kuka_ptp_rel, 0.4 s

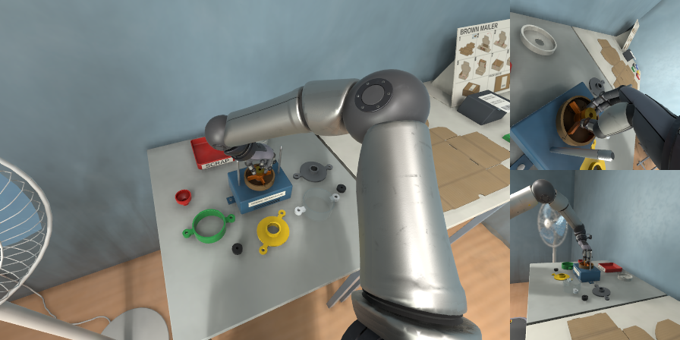R joints 126 26 36 94 -84 -81 135, 525 -209 99, 0 0 -100, 13 -99 0, 17, tips 14 25 104, 20 55 105, 4 53 105, -8 36 47. Torso joints 629. Base. Head -22 48. Camera 123 -31 581, 62 -26 -74, -38 -92 0

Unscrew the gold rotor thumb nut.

PTP_REL {A1 3.80, A2 5.00, A3 -1.41, A4 8.70, A5 -9.74, A6 7.58, A7 -9.51}
GRIP(0.0)
SET_thumb({thumb_x -10.1, thumb_y -17.0, thumb_z 21.6})
SET_index({index_x 1.7, index_y 13.1, index_z 9.1})
SET_middle({middle_x 1.8, middle_y 10.1, middle_z 8.4})
SET_ring({ring_x 0.0, ring_y 1.0, ring_z 0.1})
